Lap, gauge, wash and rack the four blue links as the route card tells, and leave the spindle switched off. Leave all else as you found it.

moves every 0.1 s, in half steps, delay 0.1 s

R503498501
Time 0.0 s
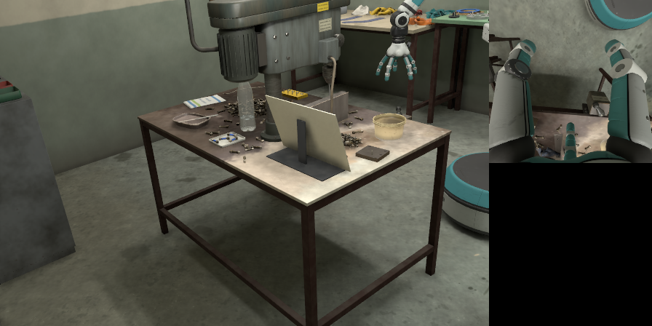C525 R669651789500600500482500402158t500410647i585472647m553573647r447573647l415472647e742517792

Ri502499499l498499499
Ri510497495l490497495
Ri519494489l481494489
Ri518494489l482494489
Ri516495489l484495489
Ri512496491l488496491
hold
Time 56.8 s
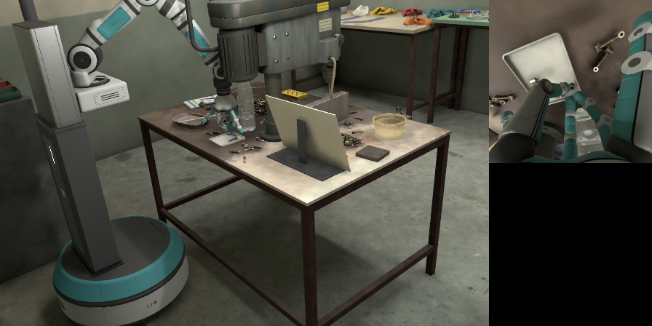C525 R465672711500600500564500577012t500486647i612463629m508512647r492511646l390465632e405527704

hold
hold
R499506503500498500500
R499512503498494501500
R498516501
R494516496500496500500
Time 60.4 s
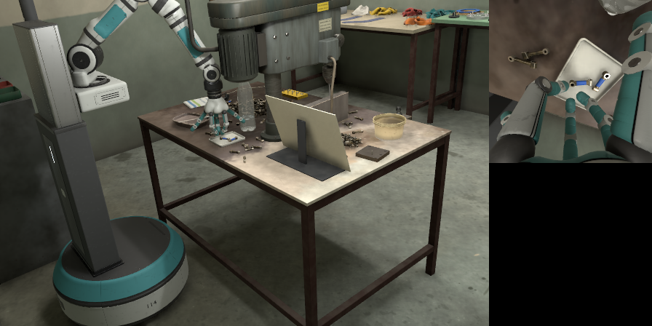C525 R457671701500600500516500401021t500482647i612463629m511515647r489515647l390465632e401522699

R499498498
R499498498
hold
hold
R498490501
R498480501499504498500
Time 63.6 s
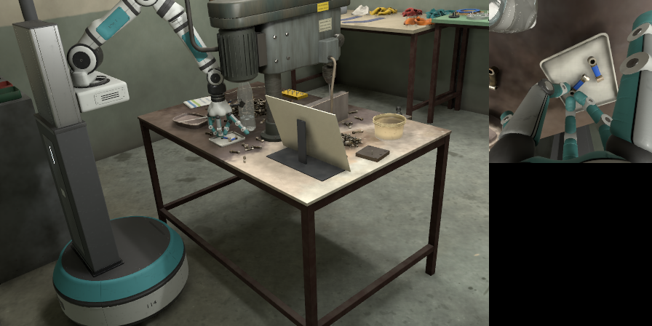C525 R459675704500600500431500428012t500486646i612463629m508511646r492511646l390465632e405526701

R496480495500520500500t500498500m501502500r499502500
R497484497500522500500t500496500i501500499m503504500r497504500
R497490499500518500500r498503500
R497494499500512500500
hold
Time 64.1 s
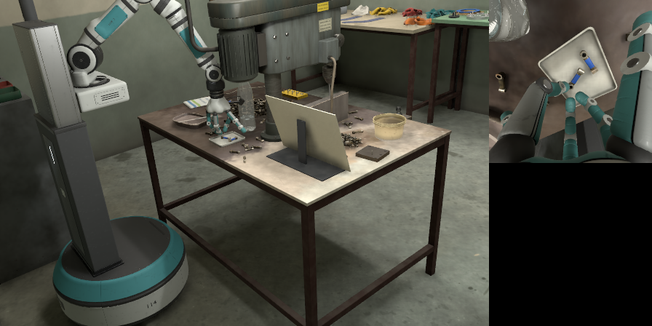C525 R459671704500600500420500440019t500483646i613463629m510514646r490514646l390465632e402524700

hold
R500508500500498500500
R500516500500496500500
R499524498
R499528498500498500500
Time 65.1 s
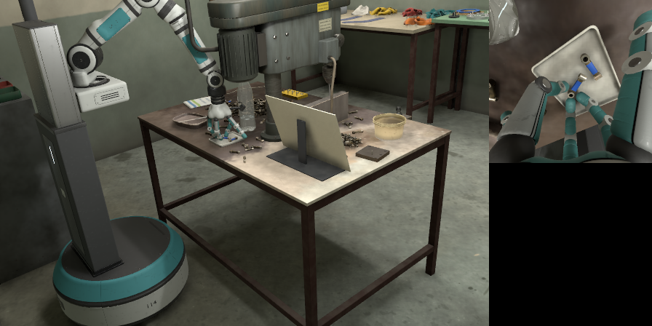C525 R459678703500600500420500440020t500482646i613463629m511515646r490514646l390465632e406528701

Rt500504501m498497501r502497501
hold
Rt500505500m497496500r503496500
Rt500505500m497496500r503496500
Rt500505500m497496500r503496500
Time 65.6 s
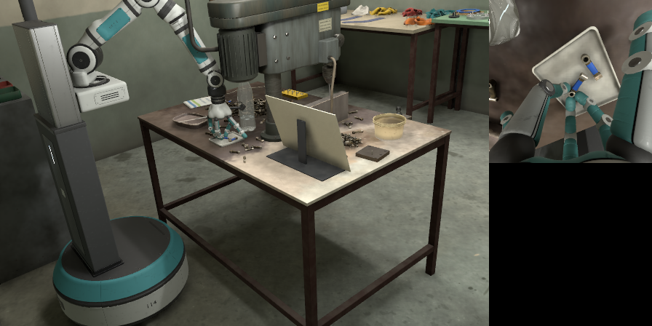C525 R459678703500600500420500440012t500487647i613463629m509512647r492511647l390464632e406528701

Rt500501500m500499500r501499500
Rt500504497i498501502m498496497r502497497l498499498
Rt500508494i494502505m496493495r504494495l501500501
Rt500511493m494492494r506492494l504501504
Ri494502505l507502505
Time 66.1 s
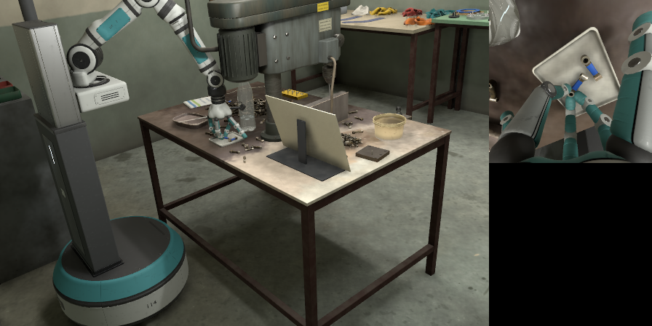C525 R459678703500600500420500440008t500489646i611464630m507510646r493509646l390464632e406528701

Ri494502505l507502505
Ri494502505l506502505
Ri494502504l506502504
Ri494502504l506502504
Ri494502504
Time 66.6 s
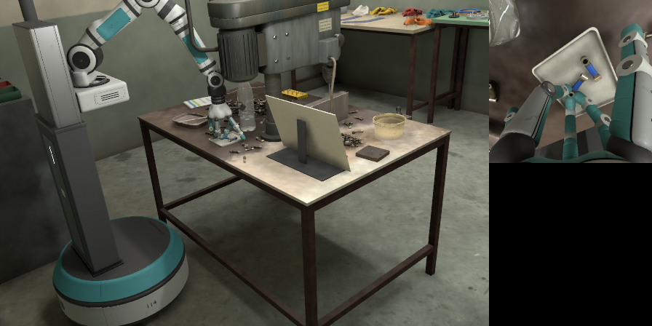C525 R459678703500600500420500440007t500489646i602467638m507510646r493509646l399467639e406528701

R496496499i493502504l504501502
R492484503i493502504l504501502
R483470512502496499500
R469460525502492499500i495502502r506494495l504502502
R449462543504488501500
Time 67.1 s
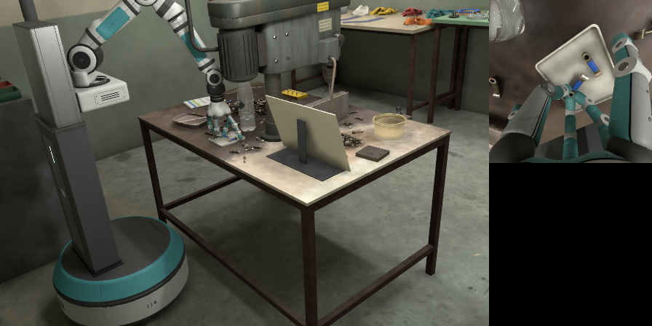C525 R458676704500600500420500440007t500489646i594469643m507510646r493509646l406469643e404525701

R434468560506484500500i497501501l504501502
R431474570506482500500
R437478574506478500500
R458484582504472499500
R482490591500466500500
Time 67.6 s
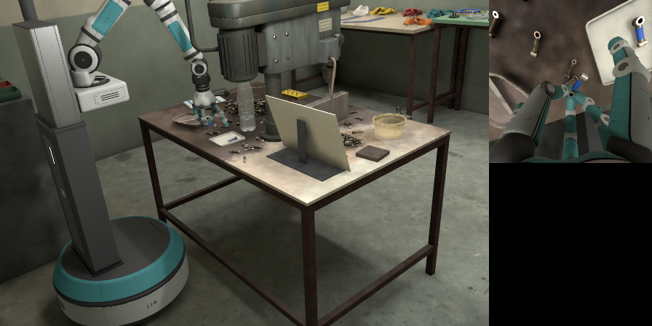C525 R441667721500600505432504427007t500489646i589471645m507510646r494509646l410471645e393515708

R506494597497462499500
R520496601497458499500
R527496605496456499500
R527498603496456499500
R523496604497456499500
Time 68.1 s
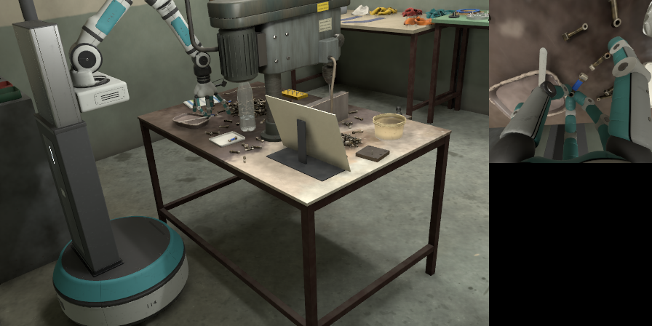C525 R443665749500600502463502407007t500489646i589471645m507510646r494509646l411471645e392518723

R516494604497454499500
R510490604499454498500
R506490604501454497500
R504492604502454499500
R502498605502456499500
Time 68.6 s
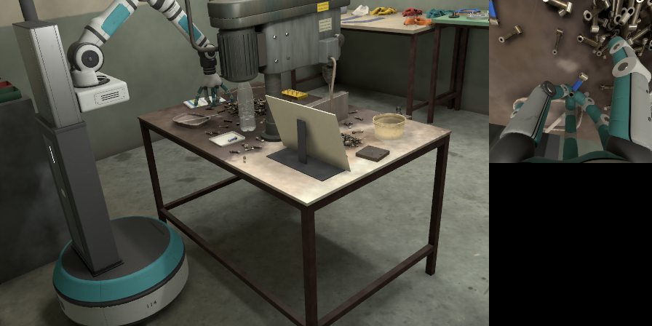C525 R447664778501600499506499400007t500489646i589471645m507510646r494509646l411471645e391526738

R502506605502460499500
R504512604500464500500
R504516604500468500500
R504518600503468501500r505494496
R504520587503472501500
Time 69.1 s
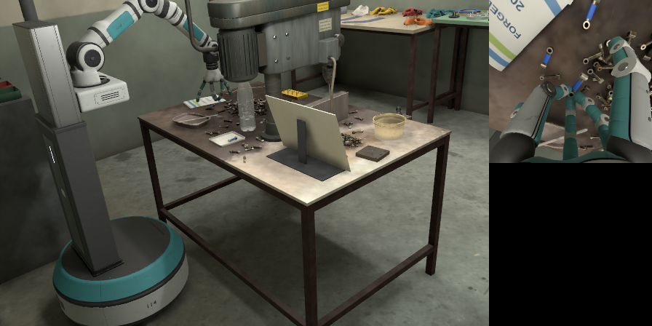C525 R448666808501600499543499410007t500489646i589471645m507510646r494509646l411471645e391540752

R503522571502478499500
R501520546502486499500
R501516521502492499500
R501508504
hold
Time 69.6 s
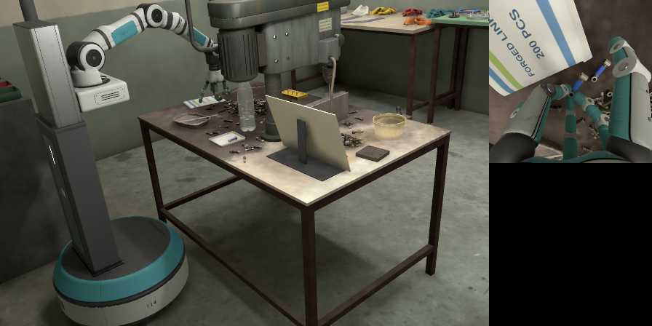C525 R449672825500600499559500419007t500489646i589471645m507510646r494509646l411471645e391555760

hold
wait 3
R501496496
hold
hold
hold
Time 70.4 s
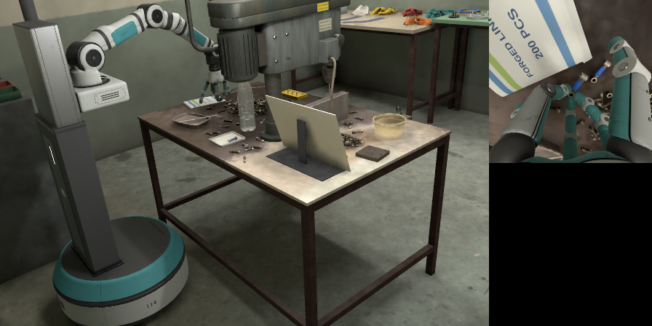C525 R449672825500600500559500419007t500489646i589471645m507510646r494509646l411471645e391555760

R499504496
R500512494
R500518494500502500500
R501522496
R499520496
R499512498
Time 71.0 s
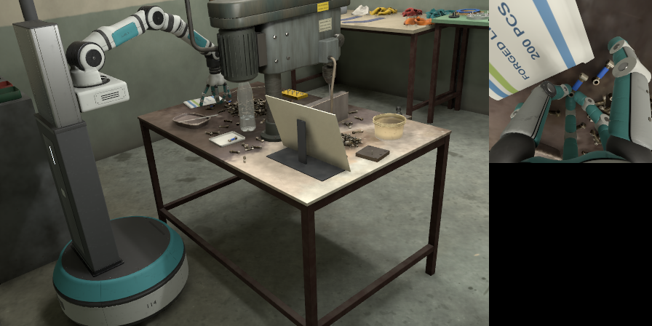C525 R449677824500600500558500419007t500489646i589471645m507510646r494509646l411471645e392558761

R499506498
Rt500508496m496494496r504495497
Rt500503499m499498499r501498499
Rt500499500m501500500r500500499
Rr500501500
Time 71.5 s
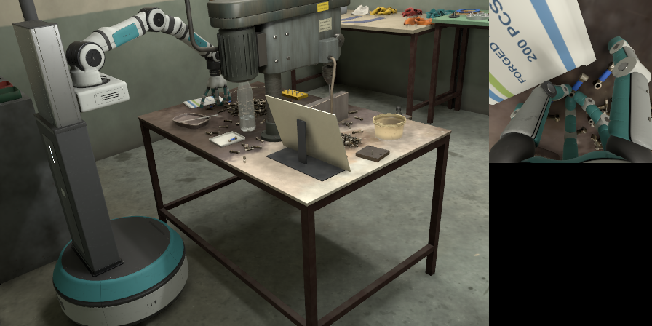C525 R449679824500600500558500419008t500489646i589471645m507511646r493510646l411471645e392559761

Rt500499500m500501500r500501500
Rt500499500m500501500r499501500
Rt500496500i502499499m502503500r498503500l498500499
Rt500494500m503504500r497504500
Rt500493500m503505500r498503500
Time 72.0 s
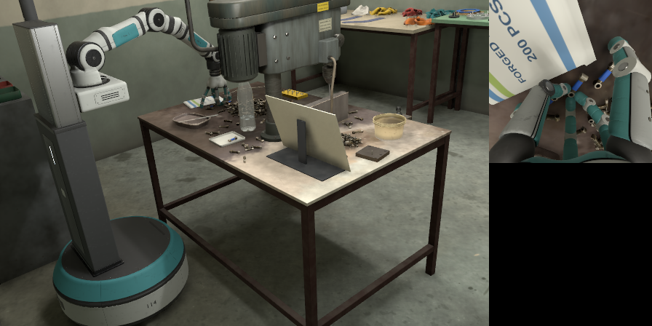C525 R449679824500600500558500419013t500486646i590471644m509512646r492512646l410471645e392559761

Rm503504500
Rt500496500
Rm501500500
Ri522493485m501501501l478493485
Rt500503499i521494487m499498499r501498499l480493486
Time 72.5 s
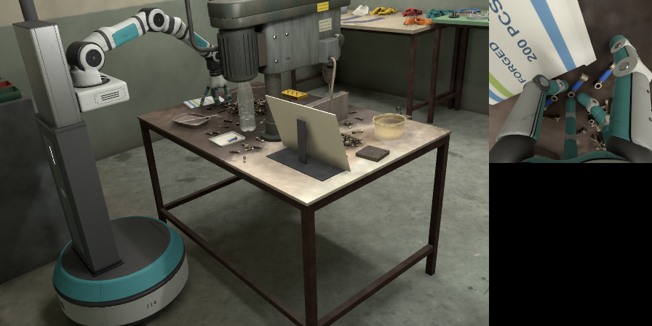C525 R449679824500600500558500419022t500480646i591470644m512516646r490514646l408470644e392559761

Rt500507497i511497493m497495497r503495497l489496492
Rt500511495i495502503m494492495r505492495l503501502
Rt500509496i494502505r505493496l506502505
Rt500494504i508497493m503504503r496505503l494498495
Rt500494503m503504503r497504503l493498494
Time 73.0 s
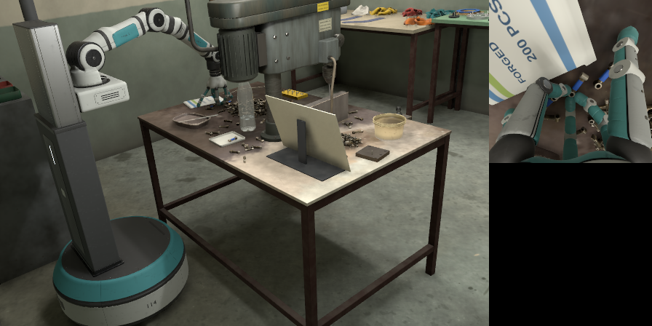C525 R449679824500600500558500419008t500488643i601467639m508511643r494508643l396466636e392559761

Rt500499501i507497494m501501501r500501501l498499498
Rt500498502i504499496m501501502r498503502l497499497
Rt500498501
R499496498
R499490496t500498501i502499498
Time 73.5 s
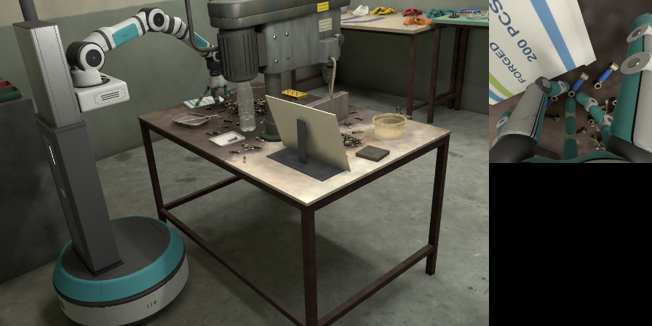C525 R449679824500600500558500419019t500482646i611464630m511514646r490513646l389464630e392559761

R497478492500498500500m500501500r499501500l499500499
R497462478501494497500
R496452457502488495500t500502500m498498500r501498500
R493452429502480495500t500503500m499498500r501499500
R492458408502476495500t500506497i498501502m497495498r503496498l501500501
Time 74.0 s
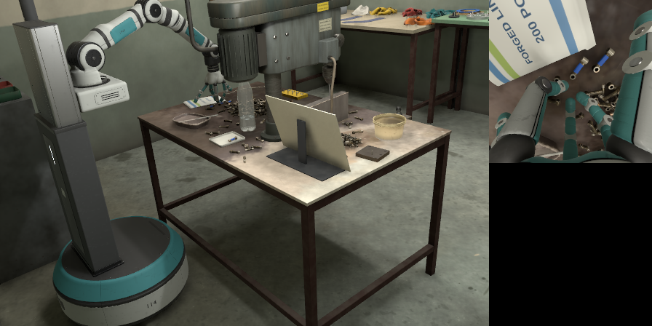C525 R448671818503600501564499423019t500482647i613463629m510514647r490514647l388464629e391549758

R498468395500476494500t500502500i500500501m499499500r501499500l499500500
R505480391496476495500t500503499m498498499r502498499l500500501
R513490390496478499500t500507497i496501503m496495497r504495497l504501504
R520496390494482500500t500500499i499500500m500499500r501500500l501500500
R521498389492482501500t500503498i500501500m498497498r502497498l501500501
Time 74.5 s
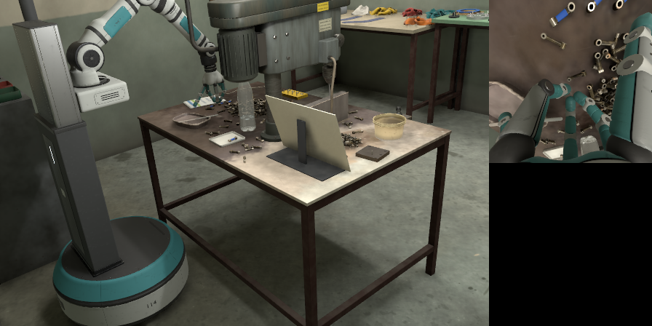C525 R450665789506600501579496439007t500489644i610464632m507510645r493510645l389464631e390530744

R517496389492482501500t500496503i505499496m501502502r499502502l497499497
R509494389494482500500t500499501i504499496m499500500r500501500l497499497
R498492389494480500500t500503498i501499498m497497498r502498498l501500500
R488488390493478498500t500499501i504498496m501501501r499501501l497499497
R480486391492476496500i502499498
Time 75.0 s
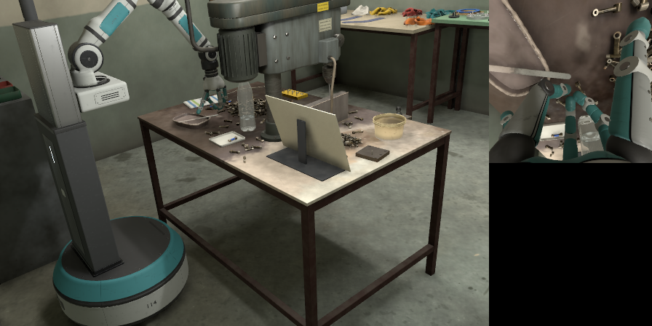C525 R452664758507600496589492455007t500489644i608465634m507509645r493510645l391464633e393522731

R485490393494478496500i505498495r499502502l497499498
R498496395495478498500l496499497
R518508399496480499500m500501500l498500498
R536520401495484498500
R547526404495484498500
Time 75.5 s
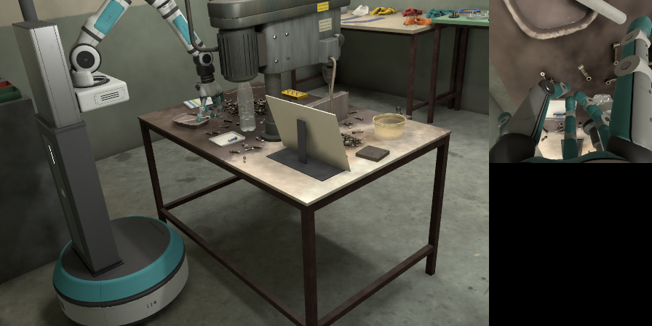C525 R453664729510599494596489475012t500486647i609464632m508511647r491512647l388464630e392516717

R550526405495484498500l498499498
R549524407495486498500
R551522415497486497500
R549516433497490499500l499500499
R544510449497494499500
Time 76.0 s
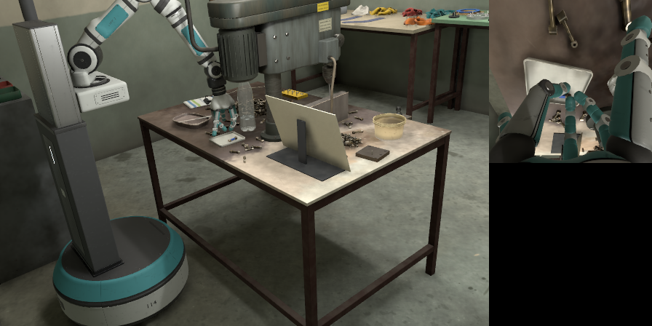C525 R466670707513599493598486489012t500486647i609464632m508511647r491512647l387463629e402523705

R534502469
R520498485l498499498
R509498495
Rl498499498
hold
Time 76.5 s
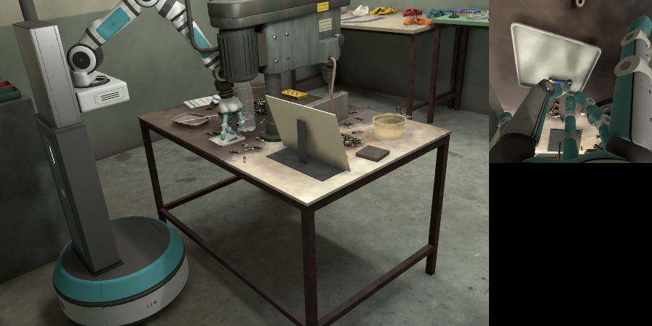C525 R474672699513599492599486491013t500486647i609464632m508511647r491512647l387463629e405527701

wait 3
R496498501
hold
R498498501
hold
hold
R496506499500502500500
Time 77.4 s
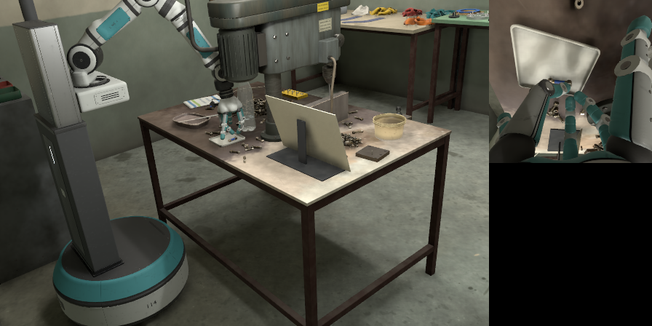C525 R474672699514599492599486491013t500486647i609464632m508511647r491512647l387463629e405527701

R494512500
R494516500500502500500
R490516501
R484512503
R479504507
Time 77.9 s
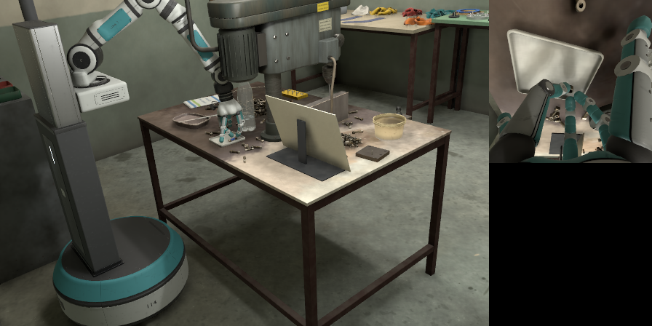C525 R473675699513599492598486490013t500486647i609464632m508511647r491512647l387463629e407529701

R477498508
R475498508
R475500508
R475500508
R477498508
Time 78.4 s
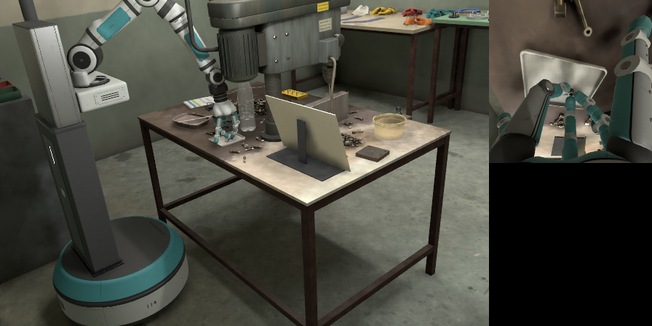C525 R467676701514599492598486490013t500486647i609464632m508512647r491512647l387463629e405527702

R479498507
R487498505
hold
R497492499501498502500
R499486498501494502500t500498500m501501500r499501500
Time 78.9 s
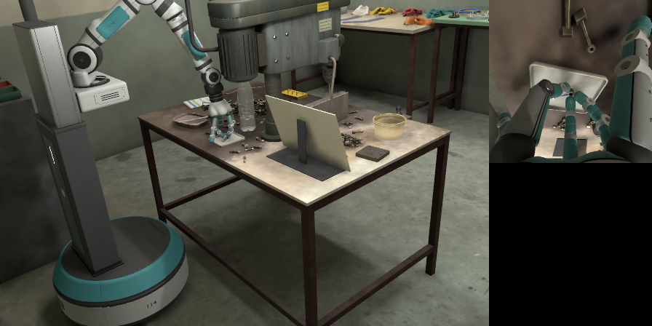C525 R463676703513599492598486490013t500486647i609464632m508511647r491512647l387463629e404526703

R504480499499476503500t500496500m503503500r498503500
R504480499496456506500t500496500
R501486497494436508500
R499494498493422511500
R499496498495414510500m500501500
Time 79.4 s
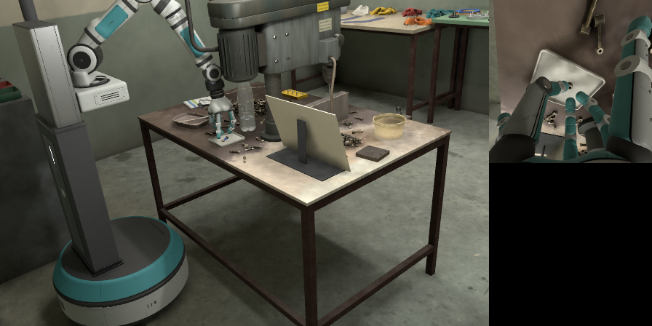C525 R463672703511599493597491522020t500482647i609464632m511514646r490514647l387463629e402523703

R500498500495412510500
R502498499494412508500
R500498500496412508500
R497496499498412507500
R499496498498412507500
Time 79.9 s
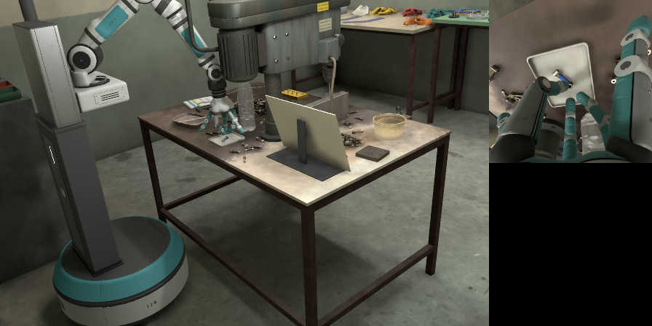C525 R463672703507600496549500587020t500482647i609464632m511515647r489515647l387463629e403524702

R499498498498410507500
R500498500498408507500
R500498500500412506500
R499496498500416506500
R499496498501432504500
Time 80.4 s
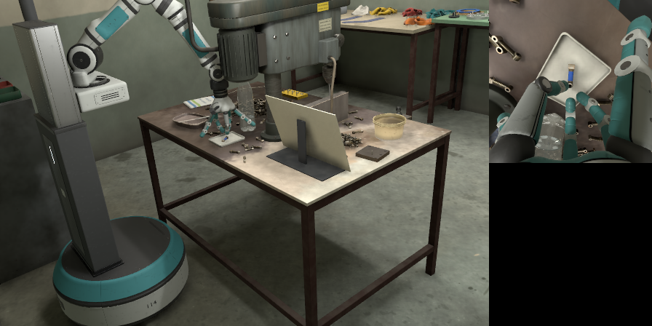C525 R464672703502600499467502594020t500482647i609464632m511515647r489515647l387463629e404525701

R500498500501454502500
R500498500501474502500
R498498501
hold
hold
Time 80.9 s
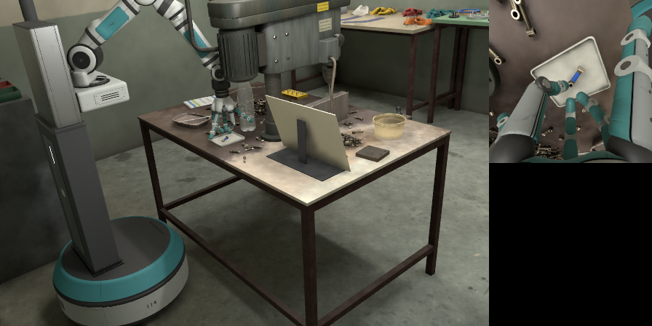C525 R464671703500600500434500575020t500482647i609464632m511515647r489515647l387463629e404526700

R497500499
R499506496498502501500
R501516496497504503500
R501524496
R499526496499502503500
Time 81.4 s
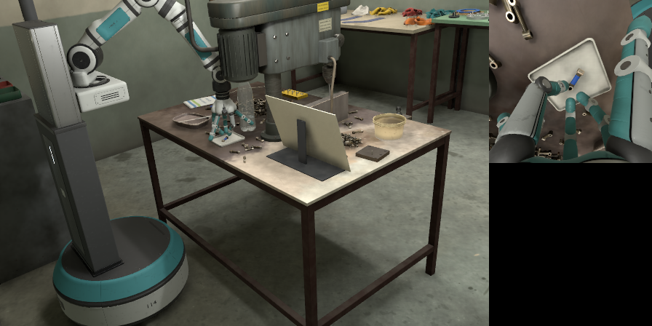C525 R464674702498600498435500576020t500482647i609464632m511515647r489515647l387463629e406527700

R497520497
R499512498
R499506498
hold
Rt500501500m499499500r500499500
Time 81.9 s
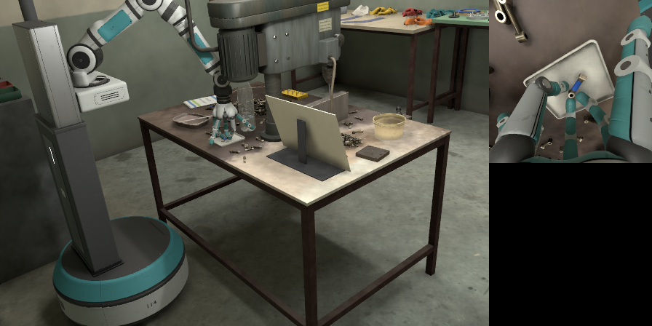C525 R464678702498600498436500576019t500482646i609464632m511515646r490514646l387463629e408531700

Rt500504500m497496500r502497500
hold
Rt500504500m497496500r502497500
Rt500504500m497496500r502497500
Rt500504501r502497501
Rt500499500m500499500r500500501
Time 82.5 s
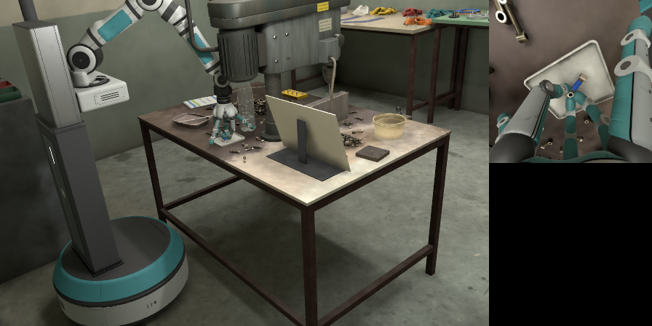C525 R464678702498600498436500576009t500488646i609464632m507510647r493511646l387463629e408531700

Rt500503498i503499497m498497498r501498498l501500501
Rt500507495i500501500m496494495r503495496l504501504
Rt500511494i496502503m494492495r505493495l507502506
Rt500510494i495502505m495493495l507502506
Ri495501503l506502505
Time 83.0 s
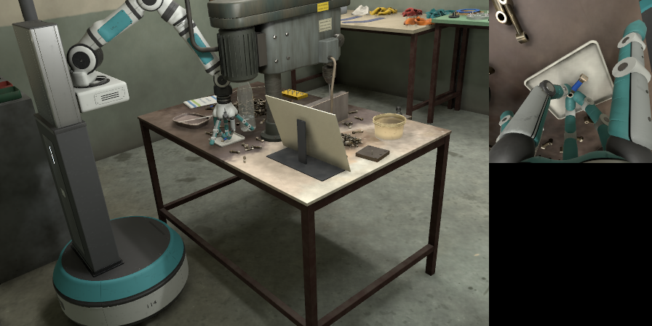C525 R464678702498600498436500576007t500489646i606466635m507509646r493509646l390464632e408531700

Ri497501502l506502505
Ri496501503r505494496l506502505
Ri493502504l506502504
R496502501i496501503l503501502
R496494501
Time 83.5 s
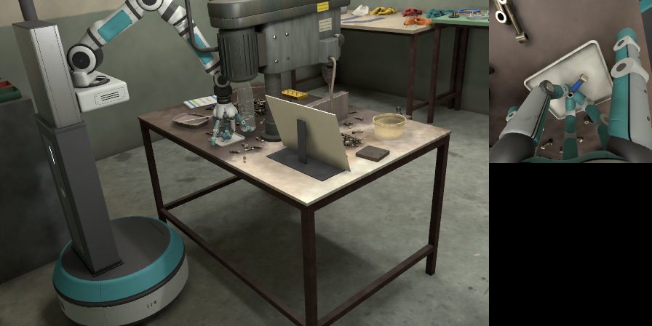C525 R464678702498600498436500576007t500489646i597468642m507509646r493509645l401468640e408531700

R495484504500504500500i498501501l503501502
R494470513500518500500i502500499
R494464525499536498500
R491472543499560498500i501500499
R488482557497578499500t500509495i501499499
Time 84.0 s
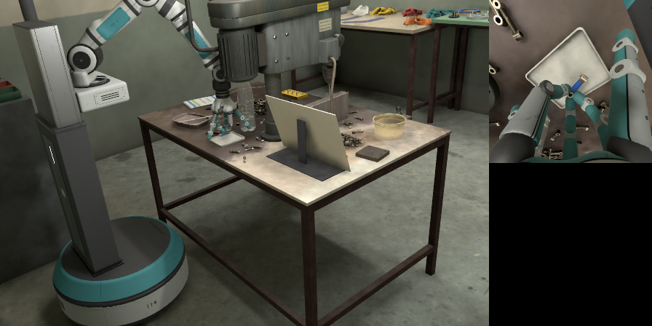C525 R463672706498600498452501588007t500489646i599468641m506509646r493509646l403468642e405527702

R485486567497584499500
R484486571499586498500i498500501
R481484576499586498500
R480484583499584498500
R478484590499582496500
